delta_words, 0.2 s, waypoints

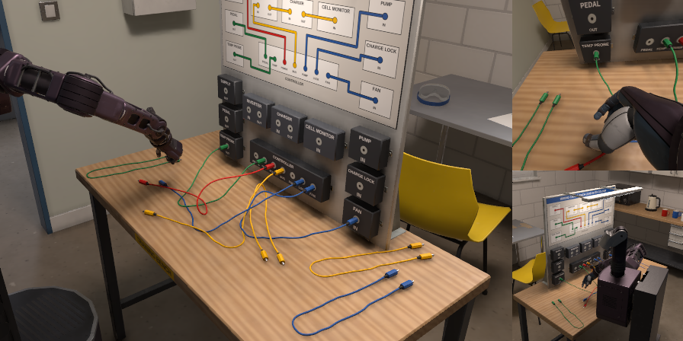R -288 660 1420, -46 73 50, 88 34 33, 15, tips 13 20 104, 13 59 105, 5 37 62, -8 34 55, -18 33 50. Base. Camera 1568, 0 45 89, 100 0 0

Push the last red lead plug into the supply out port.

R left 15 down 5 near 12 tipaway 2 ccw 16 tipright 2 open 1t500500500i500499500m500500500r500500500l500500500 B500500500
